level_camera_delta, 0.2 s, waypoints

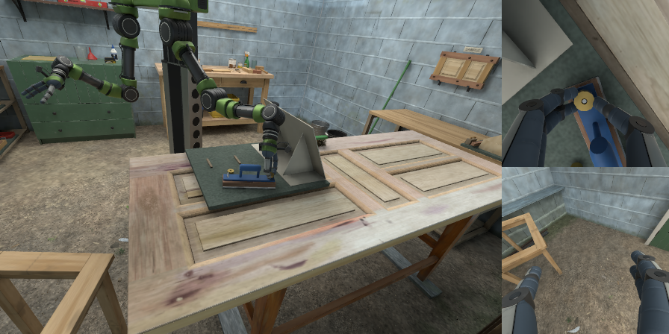R -994 374 1113, -40 54 -74, -88 0 47, 126, tips 0 -75 146, 12 74 147, -12 74 147. L 131 499 810, 16 99 -5, -34 1 -94, 19, tips 0 19 144, 12 -19 146, -12 -17 145. Base. Camera 1373, 5 51 86, 100 -10 0

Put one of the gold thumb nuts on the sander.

R500500500500500500500 L501500499499529501485t500488495i500513495m500508497 B500500500
